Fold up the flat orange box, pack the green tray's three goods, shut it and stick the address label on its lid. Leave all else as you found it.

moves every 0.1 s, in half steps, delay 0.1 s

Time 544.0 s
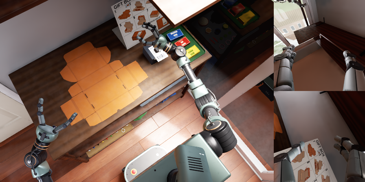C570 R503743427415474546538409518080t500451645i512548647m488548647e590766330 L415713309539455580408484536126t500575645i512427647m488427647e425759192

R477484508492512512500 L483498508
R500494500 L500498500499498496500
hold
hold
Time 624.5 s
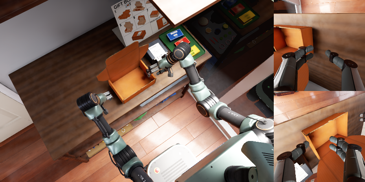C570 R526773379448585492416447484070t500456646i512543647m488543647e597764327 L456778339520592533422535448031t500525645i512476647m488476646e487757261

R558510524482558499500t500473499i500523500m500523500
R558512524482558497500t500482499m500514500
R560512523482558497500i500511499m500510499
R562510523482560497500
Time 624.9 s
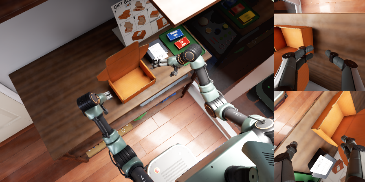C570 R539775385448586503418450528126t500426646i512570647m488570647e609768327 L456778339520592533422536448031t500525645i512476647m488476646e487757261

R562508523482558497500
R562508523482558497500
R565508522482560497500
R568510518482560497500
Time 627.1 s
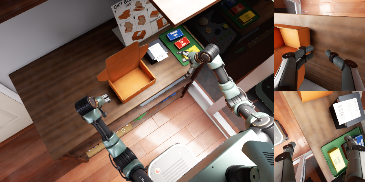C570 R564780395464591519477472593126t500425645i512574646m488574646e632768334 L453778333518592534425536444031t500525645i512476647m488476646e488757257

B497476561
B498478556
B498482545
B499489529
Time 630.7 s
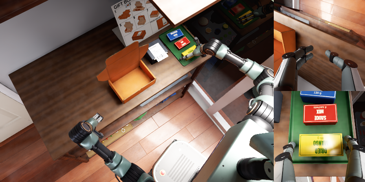C570 R585801428472588538580500560126t500425645i512574646m488575646e664746355 L445778307510592537440535429031t500525645i512476647m488476646e497757241

hold
hold
Rt500505500i500495500m500494501
Ri500494500m500493501
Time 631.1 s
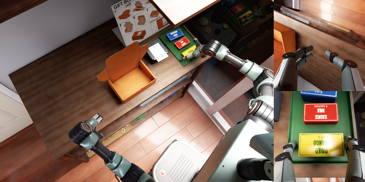C570 R585801428472588538580499560126t500426646i512573646m488575646e664747355 L445778307510592537440535429031t500525645i512476647m488476646e497757241

Rt500505500i500495500m500493501
R501500498t500504500i500495500m500492501
Ri500495500m500491502
Rt500503500i500495500m500491502
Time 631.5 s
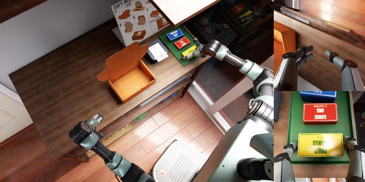C570 R585801428472588538580499560120t500432646i512566647m488573645e664747355 L445778307510592537440535429031t500525645i512476647m488476646e497757241

Rt500502500i500495500m500490502
Rt500502500i500495500
Rt500502500i500495500m500490502
Rt500501500i500499500
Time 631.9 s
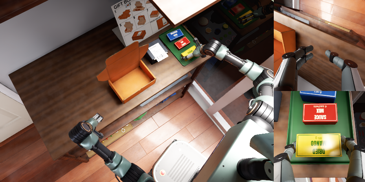C570 R586801428473588538580498560114t500434646i512561646m488568645e664747355 L445778307510592537440535429031t500525645i512476647m488476646e497757241

Rt500498500i500501500m500490502
hold
Rm500490502
Rt500499500
Rm500491502
Rm500491502
Rm500491502
hold
Rm500491502
Rt500504501i500497501m500493502
Rt500508501i500494501m500491502
Rt500511502i500492501m500488503
Ri500492501m500487503
Ri500491501m500486503
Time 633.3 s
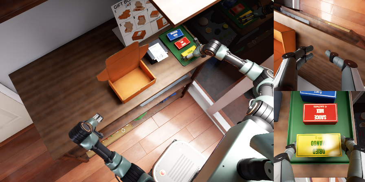C570 R585801428473588539580498560109t500437646i512560647m488566645e664747355 L445778307510592537440535429031t500525645i512476647m488476646e497757241

Ri500490501
Rt500507501m500488502
Ri500489501
R499496496
R497462495
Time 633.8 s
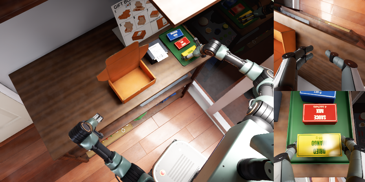C570 R585801428473588538580498560106t500438646i512560647m488561646e664746355 L445778307510592537440535429031t500525645i512476647m488476646e497757241

R490428491497498503500t500508501i500488501m500493501
R466422472499490502500t500509501m500496501
R441442449499482502500
R424460436499476502500
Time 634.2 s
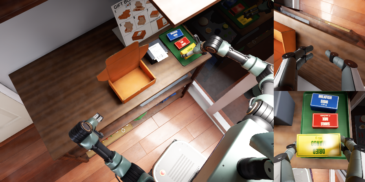C570 R578788423469588536575500566105t500437646i512559647m488559647e663742359 L445778307510592537440535429031t500525645i512476647m488476646e497757241

R418472434500474500500
R417476434500474500500
R418476434500474500500
R418476434500474500500
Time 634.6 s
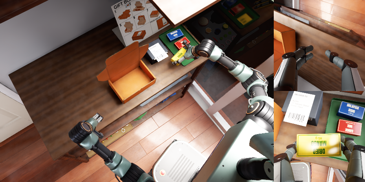C570 R560783409463588529561500579105t500437646i512559647m488559647e647758355 L445778308510592537440535429031t500525645i512476647m488476646e497757241

R418476434500474500500
R415480438500470500500
R413482439500466500500
R410488444500464500500
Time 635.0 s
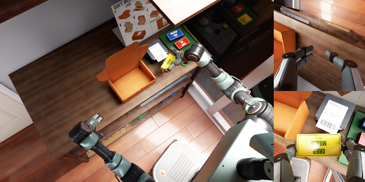C570 R542779395457588520542500591105t500437646i512559647m488559647e624769347 L445778307510592537440535429031t500525645i512476647m488476646e497757241

R408492448500460500500
R406496449499456502500
R405498451499454502500t500510501m500497500
R407498454500454500500
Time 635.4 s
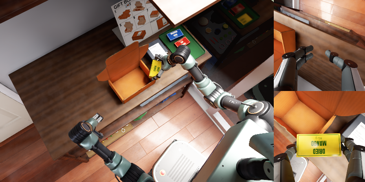C570 R521778385453588505512500599105t500437646i512559647m488559647e601770340 L445778307510592537440535429031t500525645i512476647m488476646e497757241

R404498455500452500500
R404498455502452501500
R404498455501452502500
R406498456499454502500
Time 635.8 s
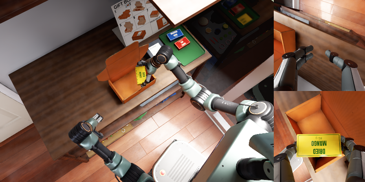C570 R500778375454588489476500597105t500437646i512559647m488559646e581762336 L445778307510592537440535429031t500525645i512476647m488476646e497757241

R406498456500454500500
R414498460502458501500
R419498461501462502500
R442498470499472502500
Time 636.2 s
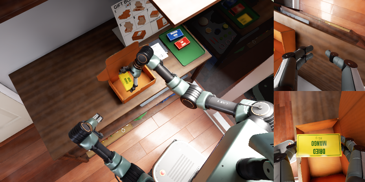C570 R480779366460588475446500584105t500437646i512559647m488559646e566747335 L445778307510592537440535429031t500525645i512476647m488476646e497757241

R477498485500486500500
hold
hold
hold
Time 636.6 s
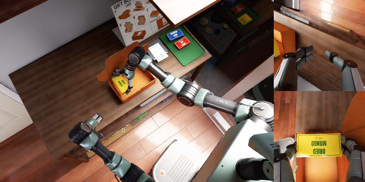C570 R477779364462588472441500581105t500437646i512559647m488559646e564743336 L445778307510592537440535429031t500525645i512476647m488476646e497757241

Ri500488502
hold
hold
hold
R506526502500502500500
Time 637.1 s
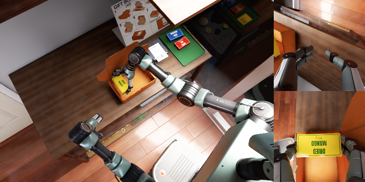C570 R477779364462588472441500581105t500437646i512559647m488559646e564743336 L445778307510592537440535429031t500525645i512476647m488476646e497757241

R505556504500504500500
R503576503
R502578501
R504572499
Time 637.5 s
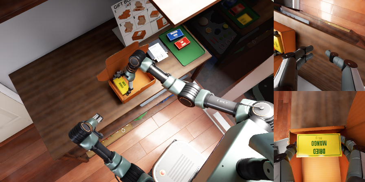C570 R477792365462588473443500582105t500438646i512559647m488559646e565746335 L445778307510592537440535429031t500525645i512476647m488476646e497757241

R504554499
R502528499
R502508499t500509502i500491501m500493502
hold
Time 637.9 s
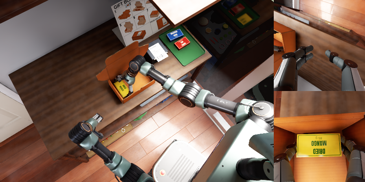C570 R477801365461588474443499582105t500437646i512559647m488559646e566746335 L445778307510592538440535429031t500525645i512476647m488476646e497757241

hold
Rt500507501i500493501m500495501
R505504497t500503500i500498500m500499500
Rt500499500i500501500m500502500
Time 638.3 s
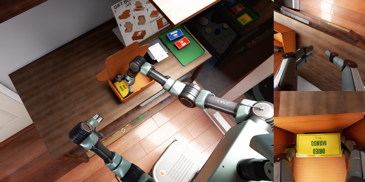C570 R477801365461588474443498582105t500437646i512559647m488558647e566746335 L445778307510592538440535429031t500525645i512476647m488476646e497757241

R505502497t500498500i500503500m500503500
R505500497t500498500i500504500m500504500
R505492497t500497500i500504500m500506500
R505454497t500497500i500504500m500508500
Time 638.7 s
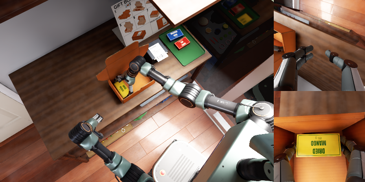C570 R477801365461588474443499582111t500434645i512563647m488561647e566747335 L445778307510592538440536429031t500525645i512476647m488476646e497757241

R505412497t500499500
R503390497i500503500
R510398501500504500500i500501500
R537428516500518500500
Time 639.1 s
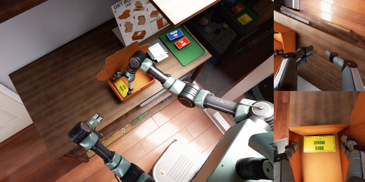C570 R477783365461588474443500582117t500433646i512567647m488567647e565745335 L445778307510592537440535429031t500525645i512476647m488476646e497757241

R566460532498534499500m500499500
R586480542498546499500
R595486547500550500500
R598490550500552500500
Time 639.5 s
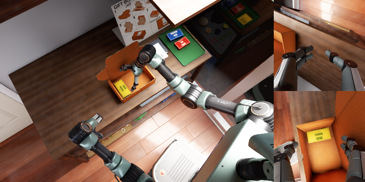C570 R488775371456588482462500593117t500432645i512567647m488567647e572754336 L445778307510592537440536429031t500525645i512476647m488476646e497757241

R595490549500552500500
R595490549500552500500
R595490549498550499500
R595490549498550499500
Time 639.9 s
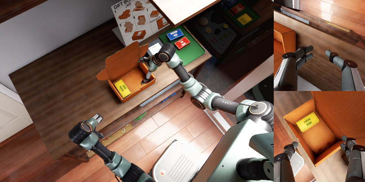C570 R511773383453588503505500600117t500432645i512567647m488566647e592766340 L445778307510592537440536429031t500525645i512476647m488476646e497757241

R595490549500552500500
R593488548501552498500
R593488548501552498500
R590490549500552500500
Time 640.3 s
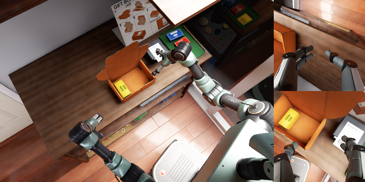C570 R529771393456588518538500593117t500432645i512567647m488566647e605768345 L445778307510592537440535429031t500525645i512476647m488476646e497757241

R592492552500552500500
R584496558500548500500
R576502564500542500500
R562512577500536500500
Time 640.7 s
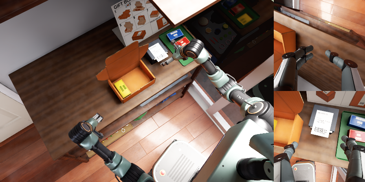C570 R550770407467588534572500569117t500432645i512567647m488566647e628763355 L445778307510592537440535429031t500525645i512476647m488476646e497757241

R543522584500526500500
R529528593500518500500
R518534594500512500500
R512536592502510499500
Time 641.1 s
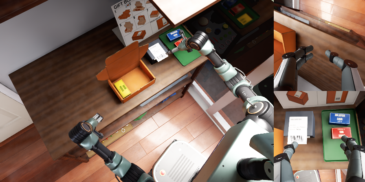C570 R559775426473588538583501556117t500432645i512567647m488566647e630758359 L445778307510592537440535429031t500525645i512476647m488476646e497757241

R510536592502508499500
R510536592502508501500
R510536592502508501500
R509532588502508501500
